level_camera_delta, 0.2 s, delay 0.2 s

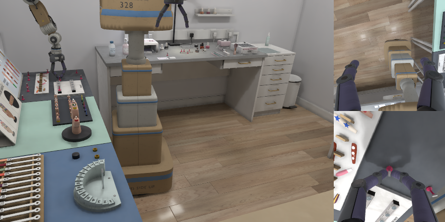R -648 621 1742, 0 100 0, 67 0 74, 6, tips 0 -11 146, 0 11 146. L 38 225 1450, 0 100 0, -98 0 -19, 126, tips 0 75 146, 0 -74 147. Base. Camera 1412, 2 43 90, 100 -5 0

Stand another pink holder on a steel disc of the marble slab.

R500500500500500500494t500505499i500491497 L500500500500500500500 B500500500
